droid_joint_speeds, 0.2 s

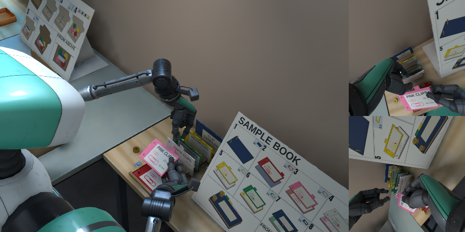R joints 4 13 -31 118 6 -45 140, 495 30 109, 55 84 3, 52 -31 -80, 0, tips 15 39 124, 21 51 126, 4 51 125, -12 48 122, -27 49 109. L joints 63 25 -47 89 49 -94 48, 559 72 144, -34 -18 -92, -94 0 35, 7, tips 15 -31 125, 15 -63 126, 7 -44 74, -10 -40 66, -21 -39 59. Torso joints 220. Base. Camera -55 -510 1000, 52 52 -68, 73 -68 4

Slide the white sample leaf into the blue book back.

[0.14, -0.07, 0.01, 0.04, 0.17, -0.77, 0.22, 1.00, 0.000, 0.000, 0.000, 0.000, 0.000, 0.000, 0.000, 0.000, 0.000, 0.000, 0.000, 0.000, 0.000, 0.000, 0.000, -0.28, 0.23, -0.11, 0.54, -0.54, 0.43, 0.30, 0.93, 0.000, 0.000, 0.000, 0.000, 0.000, 0.000, 0.000, 0.000, 0.000, 0.000, 0.000, 0.000, 0.000, 0.000, 0.000, 0.002, 0.000, 0.000, 0.00]
